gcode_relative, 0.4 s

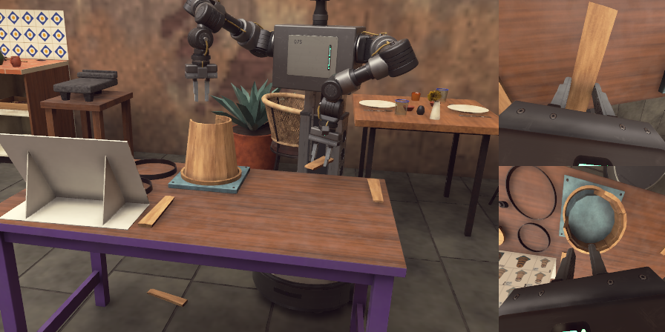R 597 -253 1063, 0 1 -100, -65 76 0, 26. L 429 155 838, 12 -12 -99, -4 -99 12, 39. Base. Camera 2023 631 1380, -85 -41 -33, -44 90 2

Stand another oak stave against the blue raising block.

T1 G91 G1 X-23.7 Y105.7 Z-3.2 A17.3 B14.4 C1.7 S34.0
T2 G91 G1 X29.2 Y-61.2 Z64.3 A-4.3 B-18.6 C-22.3 S29.5
